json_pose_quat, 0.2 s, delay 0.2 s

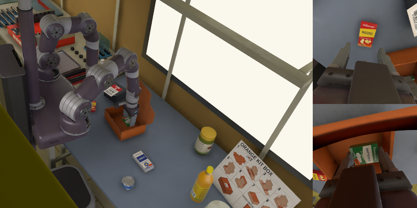R 439 -39 76, 0 0 -100, 2 -100 0, 64. L 307 198 97, 1 0 -100, 89 -45 1, 71. Base. Camera -300 -1107 1358, 49 58 -65, 84 -52 17
{"right": {"position": [0.439, -0.039, 0.076], "rotation": [0.000, 1.000, 0.012, 0.002], "gripper": 0.064}, "left": {"position": [0.307, 0.198, 0.097], "rotation": [0.002, 0.851, 0.525, 0.004], "gripper": 0.071}, "base": [0.000, 0.000, 0.000]}

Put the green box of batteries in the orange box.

{"right": {"position": [0.440, -0.039, 0.019], "rotation": [-0.002, 1.000, 0.012, 0.007], "gripper": 0.078}, "left": {"position": [0.308, 0.198, 0.097]}}
